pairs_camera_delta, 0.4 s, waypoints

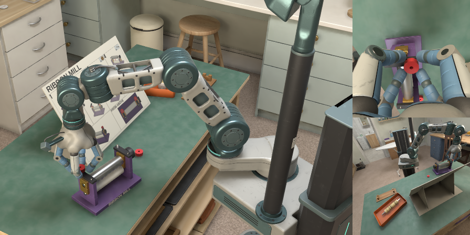R -281 146 1410, -2 81 59, 0 -59 81, 33, tips 0 -26 157, 26 0 157, 0 26 158, -25 0 157. Base. Camera 1090, 2 -81 -59

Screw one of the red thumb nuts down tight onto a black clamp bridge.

position x=+1 y=+0 z=+0 rotation rx=+0.9 ry=-44.5 rz=-32.5 grip=+2 thumb thumb_x=+0 thumb_y=-1 thumb_z=+0 index index_x=+1 index_y=+0 index_z=+1 middle middle_x=+0 middle_y=+1 middle_z=+0 ring ring_x=-1 ring_y=+0 ring_z=+0
